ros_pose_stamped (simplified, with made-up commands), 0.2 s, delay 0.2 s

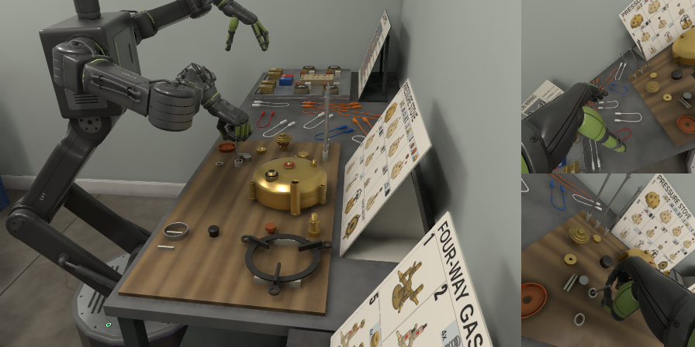R 407 -115 84, 0 0 -100, 98 -21 0, 0, tips 18 36 106, 19 53 108, 7 44 68, -10 40 61, -21 39 55. L 442 139 302, 0 0 -100, -98 20 0, 96, tips 15 12 123, 21 -106 124, 4 -106 125, -13 -107 122, -28 -104 102. Base. Camera 492 -1297 601, -2 89 -46, 100 -1 -5
right_pose: {position: {x: 0.4066, y: -0.1148, z: 0.0841}, orientation: {x: 0.778, y: 0.628, z: 0.000, w: 0.001}}
right_gripper: {position: 0.0000}
right_thumb: {thumb_x: 0.0176, thumb_y: 0.0363, thumb_z: 0.1058}
right_index: {index_x: 0.0194, index_y: 0.0529, index_z: 0.1076}
right_middle: {middle_x: 0.0067, middle_y: 0.0441, middle_z: 0.0682}
right_ring: {ring_x: -0.0096, ring_y: 0.0401, ring_z: 0.0606}
right_little: {little_x: -0.0207, little_y: 0.0394, little_z: 0.0547}
left_pose: {position: {x: 0.4422, y: 0.1386, z: 0.3019}, orientation: {x: 0.634, y: -0.774, z: 0.001, w: 0.001}}
left_gripper: {position: 0.0960}
left_thumb: {thumb_x: 0.0150, thumb_y: 0.0120, thumb_z: 0.1231}
left_index: {index_x: 0.0211, index_y: -0.1056, index_z: 0.1242}
left_middle: {middle_x: 0.0040, middle_y: -0.1062, middle_z: 0.1253}
left_ring: {ring_x: -0.0126, ring_y: -0.1069, ring_z: 0.1215}
left_little: {little_x: -0.0281, little_y: -0.1044, little_z: 0.1022}
base: {forward: 0.0000, left: 0.0000, turn_left: 0.000}

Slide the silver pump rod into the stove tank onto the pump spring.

right_pose: {position: {x: 0.4068, y: -0.1152, z: 0.0911}, orientation: {x: 0.778, y: 0.628, z: 0.000, w: 0.001}}
right_thumb: {thumb_x: 0.0183, thumb_y: 0.0403, thumb_z: 0.1041}
right_index: {index_x: 0.0200, index_y: 0.0490, index_z: 0.1056}
right_middle: {middle_x: 0.0067, middle_y: 0.0441, middle_z: 0.0642}
right_ring: {ring_x: -0.0096, ring_y: 0.0410, ring_z: 0.0568}
right_little: {little_x: -0.0210, little_y: 0.0404, little_z: 0.0520}
left_pose: {position: {x: 0.4423, y: 0.1387, z: 0.3019}, orientation: {x: 0.634, y: -0.774, z: 0.001, w: 0.001}}
base: {forward: 0.0000, left: 0.0001, turn_left: 0.000}
